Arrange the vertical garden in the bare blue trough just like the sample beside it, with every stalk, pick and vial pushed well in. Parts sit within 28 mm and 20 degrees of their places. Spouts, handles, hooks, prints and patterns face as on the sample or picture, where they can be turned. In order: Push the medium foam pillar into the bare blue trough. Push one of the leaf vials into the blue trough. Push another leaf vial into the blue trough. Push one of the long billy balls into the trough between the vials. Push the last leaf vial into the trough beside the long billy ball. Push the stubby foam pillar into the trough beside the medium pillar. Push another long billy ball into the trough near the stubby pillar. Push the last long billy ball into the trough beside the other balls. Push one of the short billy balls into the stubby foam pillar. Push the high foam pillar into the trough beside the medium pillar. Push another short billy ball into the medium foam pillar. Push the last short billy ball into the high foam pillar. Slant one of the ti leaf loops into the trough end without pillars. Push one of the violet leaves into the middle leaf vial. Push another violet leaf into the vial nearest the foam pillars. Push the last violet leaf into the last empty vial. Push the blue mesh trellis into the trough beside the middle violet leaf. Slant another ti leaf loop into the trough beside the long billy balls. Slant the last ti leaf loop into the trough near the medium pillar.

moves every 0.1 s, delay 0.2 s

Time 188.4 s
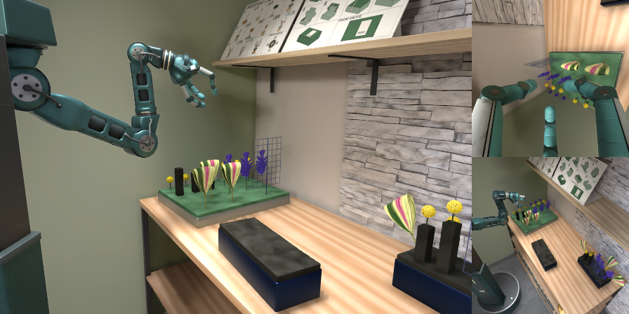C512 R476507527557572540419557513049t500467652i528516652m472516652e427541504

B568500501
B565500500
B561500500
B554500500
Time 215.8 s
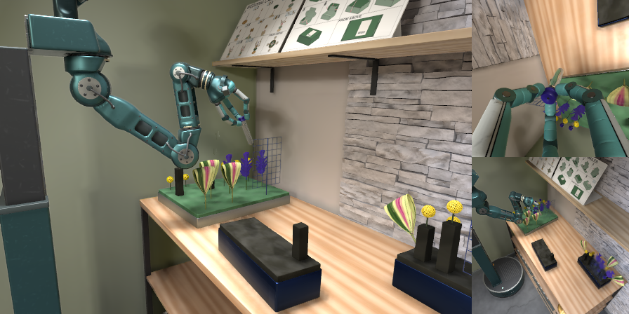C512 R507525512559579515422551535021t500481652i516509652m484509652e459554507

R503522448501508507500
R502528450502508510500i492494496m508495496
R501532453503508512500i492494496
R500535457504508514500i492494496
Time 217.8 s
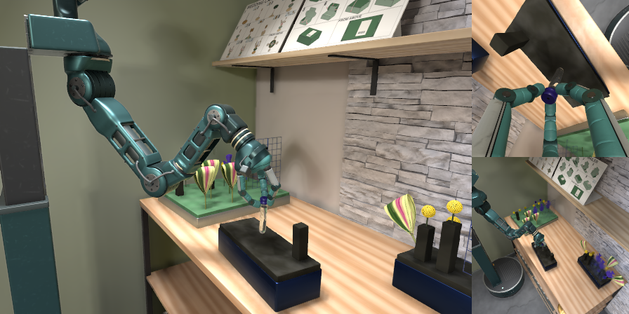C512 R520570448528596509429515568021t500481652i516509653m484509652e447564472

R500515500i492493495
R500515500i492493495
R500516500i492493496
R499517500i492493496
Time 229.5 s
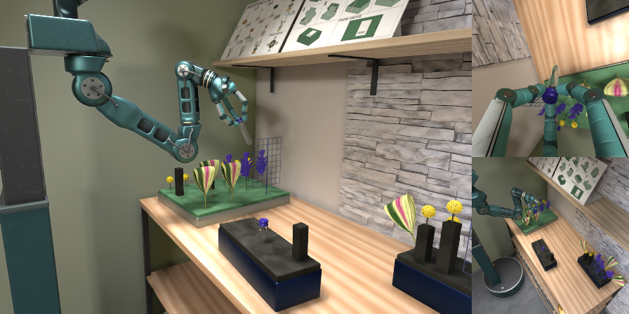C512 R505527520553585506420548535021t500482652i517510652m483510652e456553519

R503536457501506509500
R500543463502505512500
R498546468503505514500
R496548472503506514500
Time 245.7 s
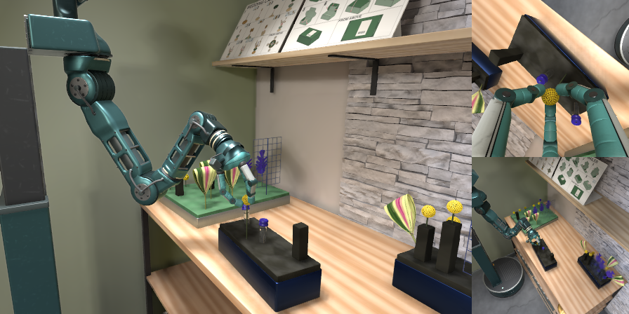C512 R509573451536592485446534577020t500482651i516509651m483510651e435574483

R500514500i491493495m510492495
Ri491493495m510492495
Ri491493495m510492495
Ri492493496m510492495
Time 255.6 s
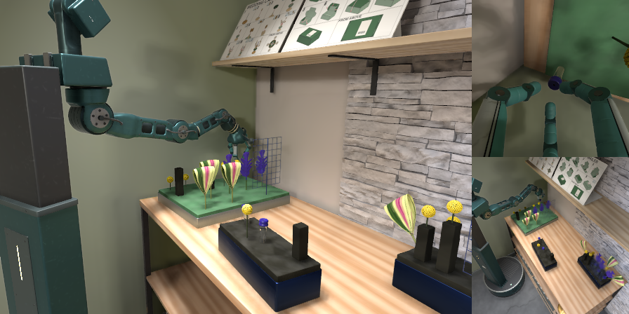C512 R505585639508594533405517475033t500475652i522513652m479512652e441542565

R500515499
R500508500
R500503500t500498500
hold
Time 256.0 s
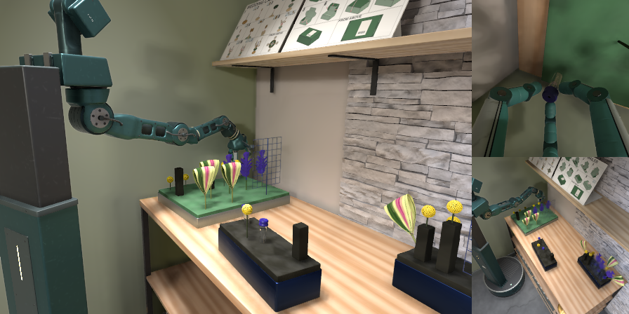C512 R505591639508594533405517475034t500474653i522513652m478513653e441544565

hold
Rt500503500i498499500m503498500
Rt500505500i496497500m505497500
Rt500505500
Rt500505500i495497500m505497500
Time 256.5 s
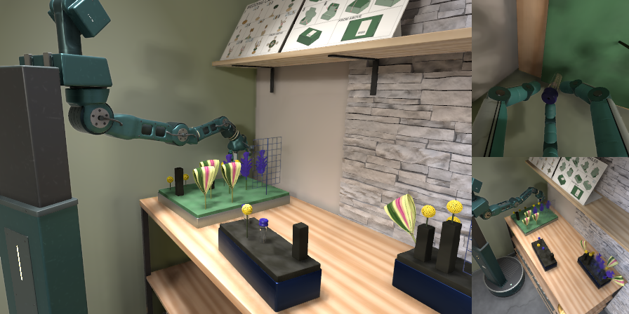C512 R505591639508594533405517475033t500475652i522513653m479512653e441544565

Rt500505500i495497500m505497500
Rt500505500i495497500m501499500
Rt500502499i497498499m504498498
Rt500505497i493496496m509495495
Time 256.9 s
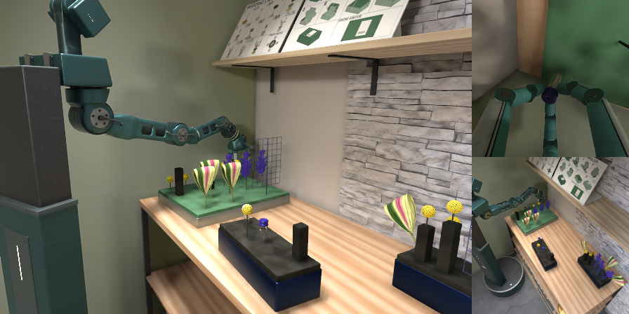C512 R505591639508594533405517475022t500481653i517510653m483510654e441544565

Rt500507496i491495494m511494494
Ri491495495m510494495
R500498500
R500492500
R500485500
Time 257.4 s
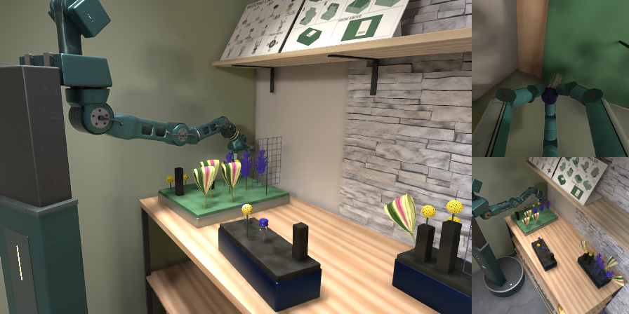C512 R505591639508594533405517475021t500481652i516509652m484509652e441544565

R500478500
R500474499t500508497i490494495m511493495
R500471499t500509496i488493494m512493494
R500468499m513492493
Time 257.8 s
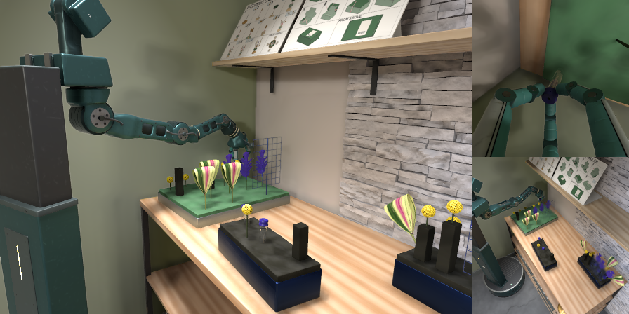C512 R505585639508594533405517475021t500481652i516509652m484509652e442542565

R500462500
R500455500t500507497i490494495m511494495
R499449498t500506498i492495496m509495496
R498446494
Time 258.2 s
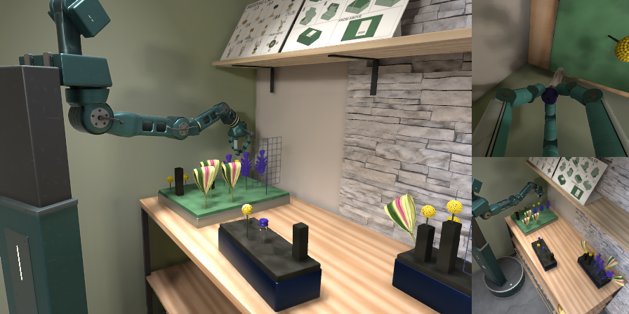C512 R505570639508594533405517475020t500482652i516509652m484509652e443533566

R497450483500503500500t500506497
R496457470500505500500
R495468458499506501500
R493476451499507501500t500508497i490494495m511493495
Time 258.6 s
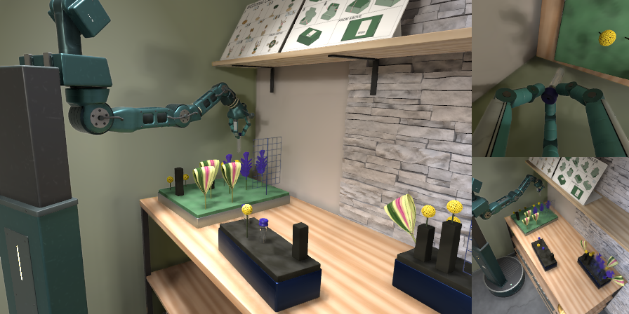C512 R504549634509594533404518477021t500481652i516509652m484509653e444528566

R492481447499508501500t500509496i489494494m512493493
R492482446499508501500i488493494m513492493
R492482446499509501500
R494482447499509501500
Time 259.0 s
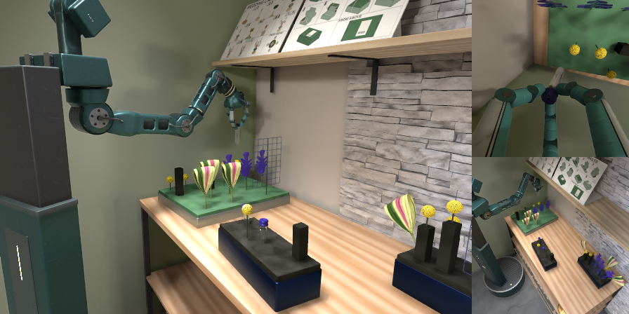C512 R501538614512594532402517488020t500482652i516509652m484509652e447537561

R498480450500509498500m512493494
R504476452501509495500
R510473453501509492500
R515471454502509489500
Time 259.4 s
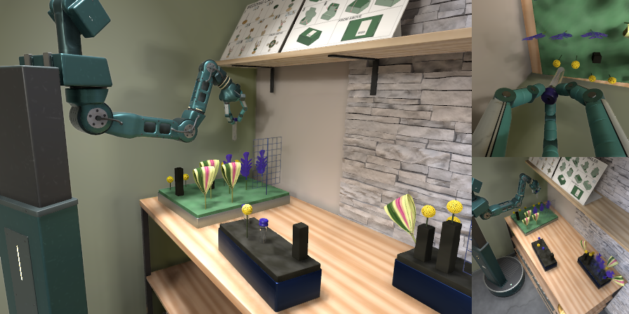C512 R500529592519593531402519500020t500482652i516509652m484509652e452539556

R517473454501509488500
R517477453501509489500t500506498i492495497m508495496
R516480451500509491500m508494496
R515483450499509492500i492495496
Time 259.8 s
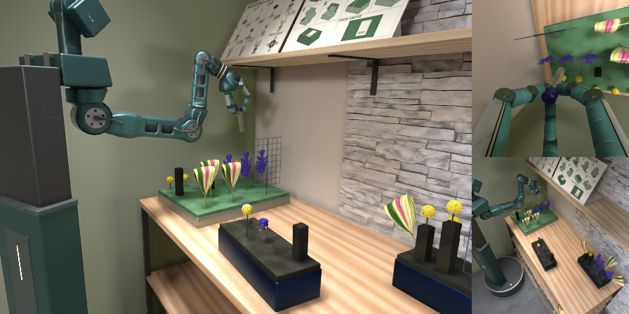C512 R506518573537588530407534514020t500482652i516509652m484509652e458537549

R514485449499510493500
R513486448499510494500
R512486448498510494500
R510486447498510494500
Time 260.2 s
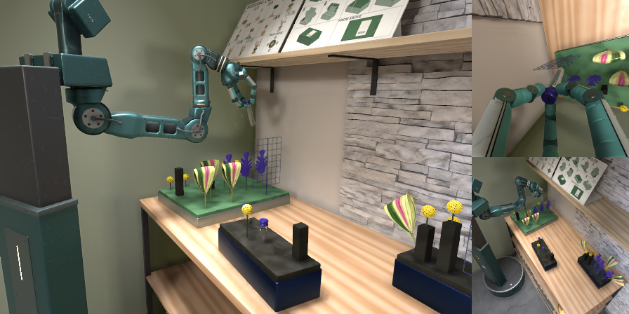C512 R513511551550583524414544526020t500481652i516509652m484509652e464536538

R509487447498510495500
R507488446498509496500
R506489446498509497500
R505489445499509497500
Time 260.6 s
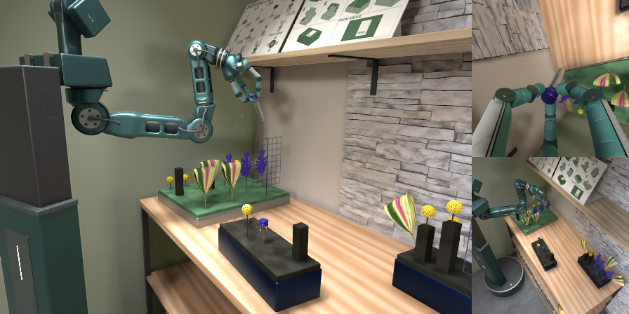C512 R517505529559579514422551536020t500481652i516509652m484509652e470534525

R504492446499509497500
R504496445499509499500
R505504446500508502500
R506511447501507504500
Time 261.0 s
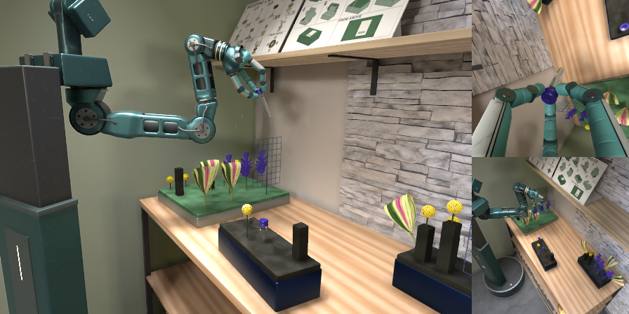C512 R519501505564577505430555545020t500481652i516509652m484509652e473532509

R507521450503507507500
R507528453504507510500
R506533455505507511500
R504535457506507512500
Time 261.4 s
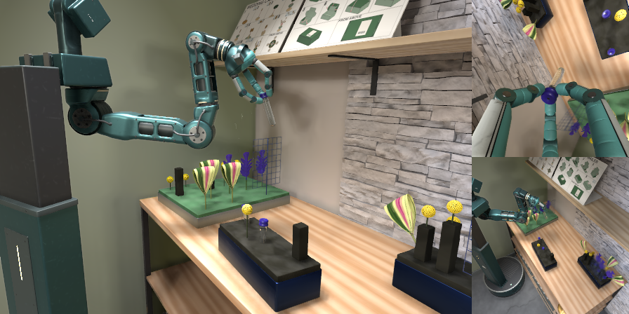C512 R522507483557582500431548554020t500481652i516509652m484509652e472535491

R501539462506506512500
R498544468505506512500
R495549480505505510500
R493552492504503509500t500507497m508494496
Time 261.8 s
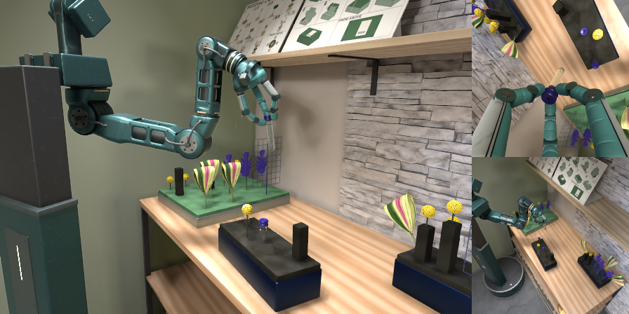C512 R523523466542591503429531564020t500481652i516509652m484509652e469541479

R491553501503501507500m508494496
R490552504503500506500i492495496m508494496
R492547504502500505500i492495496m508494496
R495540502i492495496m508494496
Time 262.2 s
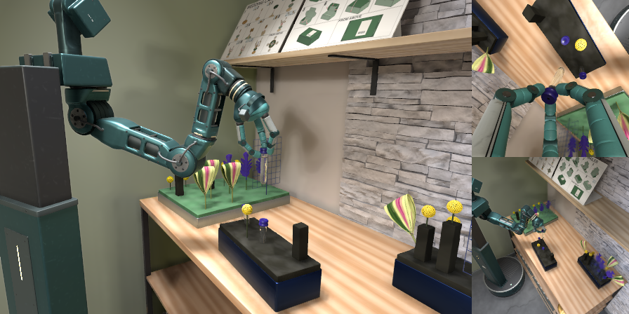C512 R519545463531595507429518568020t500481652i516509652m484509652e463557478

R498530501500500501500i492495496m508494496
R499521500i492495496m508494496
R500510500i492495496m508494496
Ri492495496m508494496
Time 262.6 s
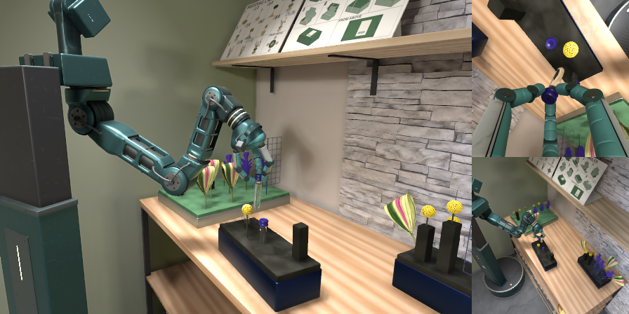C512 R517561464528596508428515568020t500481652i516509652m484509652e458567480

Ri492495496m508494496
Ri492495496m508494496
R500500500i492495496m508494496
R500506500i492495496m508494496
R499512500i492495496m508494496
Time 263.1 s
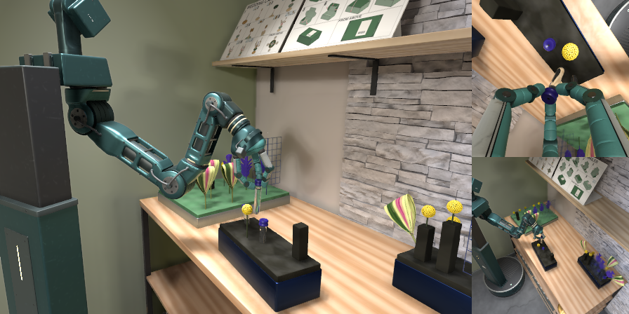C512 R517563464528596508428515568020t500481652i516509652m484509652e458568480

R499516500501501500500i492495496m508494496
R500517500i492495496m508494496
R500519500i492495496m508494496
R500518500i492495496m508494496
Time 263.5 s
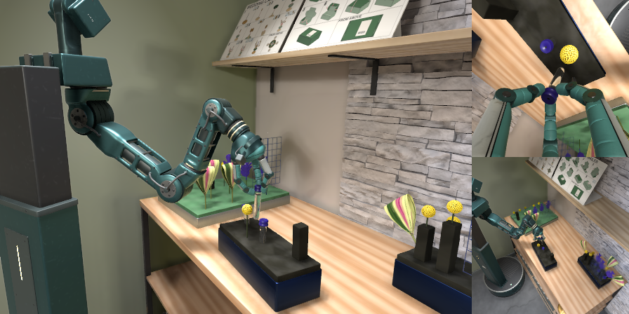C512 R517569464527596509429514569020t500481652i516509652m484509653e455572481

R499516500i492495496m508494496
R499515500i492495496m508494496
R500516500i492495496m508494496
R500517500i492495496m508494496
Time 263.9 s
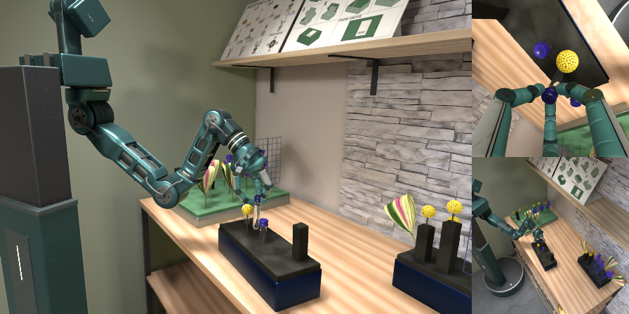C512 R517576464528596509429514569020t500481652i516509652m484509652e452577482

R500520500t500508497i491494496m509493496
R500521500t500509496i490494495m510492495
R500521500i489493494m511491494
R500519500t500509496i490494495m511491494
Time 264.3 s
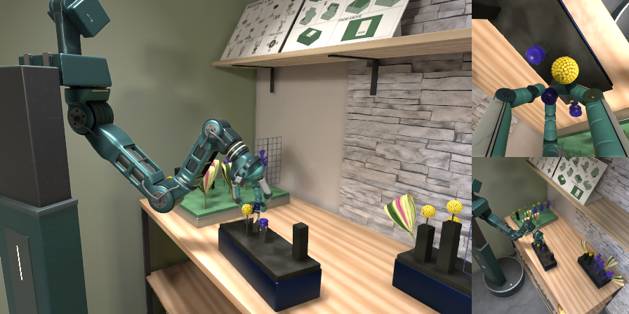C512 R517582463528596509429515569019t500482652i515509652m484509652e448581483

R500513500m511491494
Rm511491494
Ri491494495m511491494
Ri491494495m511491494
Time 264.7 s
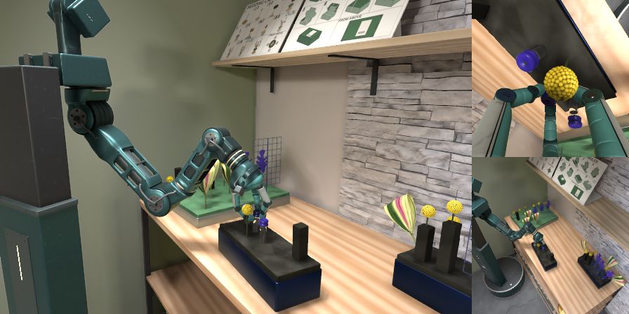C512 R517587463528596509429515569018t500482652i514508651m485509652e446583483

Rt500507497i493495497m508493496
R501502500t500502499i497498499m503498499
R501501500t500499500i501500500m499500500
R501500500t500499500
R501497501t500498500i501501500m499501500
R501490501t500498500i502501500m498501500
R500482501t500494500i505503500m494503500
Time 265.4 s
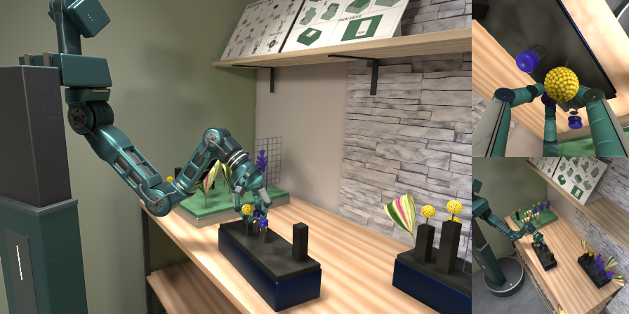C512 R517586463527596509429514569022t500481652i517510652m483510653e446583483

R499474501t500489500i510506499m490506500
R499469505t500489500i512507499m490506500
R496472520501502499500i507504501
R493480536503503498500i502501501
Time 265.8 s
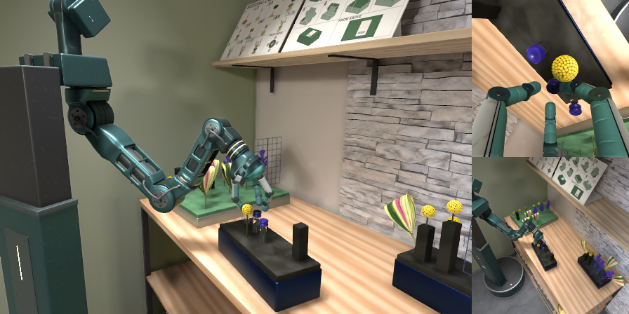C512 R517577464528596509429514569044t500470652i527515652m474515653e451577482

R491495549505504497500t500499501
R491509554505505496500
R492521553505505495500
R493528547505505496500
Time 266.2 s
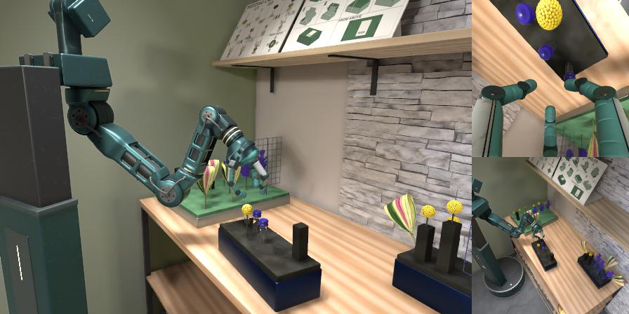C512 R514573483533594512434514574050t500467653i529517653m471517653e451579493

R495532534505504497500
R497532521503503498500
R499525510502501499500
R499517504
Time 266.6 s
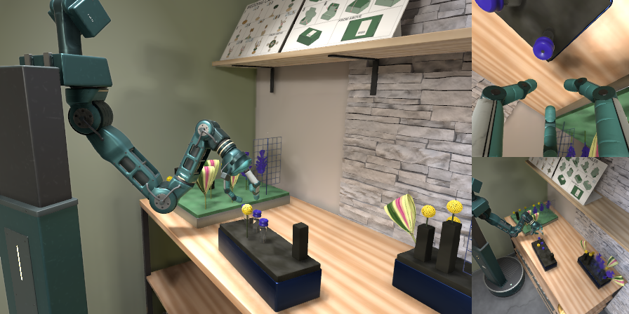C512 R512586498539591516439513578050t500467653i529517653m471517653e441590502

R500509500
hold
hold
hold
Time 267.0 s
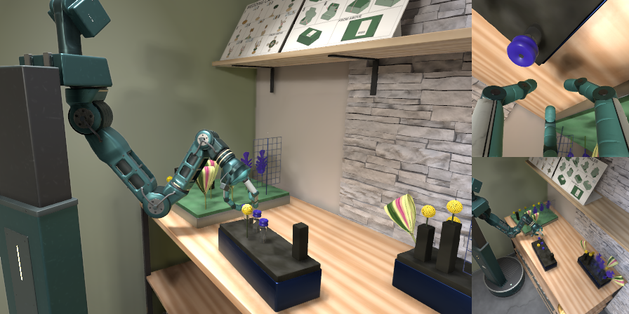C512 R512590499539591516439512578050t500467653i529517653m471517653e438592502

R500498500
R500494500e500495500
R500489500e499489500
R500484500e499483500
R499480500e500480500
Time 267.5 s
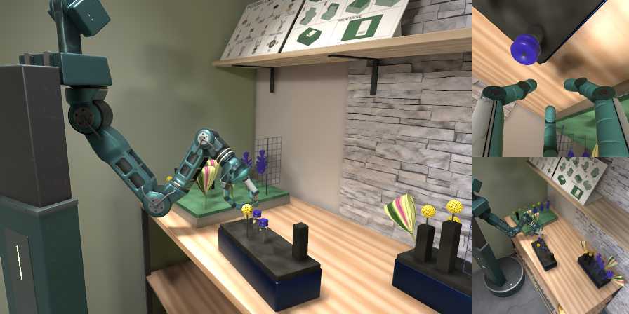C512 R512588499539591516439512578050t500467653i529517653m471517653e438590502

R499474500e503477500
R500473500e504476500
R500476500e502477500
R500479500e500479500
